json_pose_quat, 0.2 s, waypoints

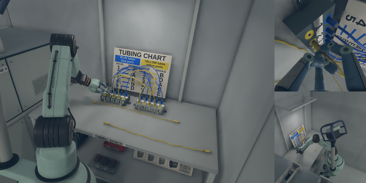R 557 57 79, 47 -67 -57, 35 -45 82, 18, tips 0 28 102, 12 2 140, -11 1 141. Base. Camera -447 -423 712, 84 22 -49, 28 -96 4
{"arm": {"position": [0.557, 0.057, 0.079], "rotation": [0.443, 0.842, 0.276, 0.134], "gripper": 0.018, "thumb": [0.000, 0.028, 0.102], "index": [0.012, 0.002, 0.140], "middle": [-0.011, 0.001, 0.141]}, "base": [0.000, 0.000, 0.000]}

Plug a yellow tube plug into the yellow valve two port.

{"arm": {"position": [0.557, 0.057, 0.078], "gripper": 0.030, "thumb": [0.000, 0.028, 0.101], "index": [0.022, 0.009, 0.143], "middle": [-0.022, 0.009, 0.144]}}
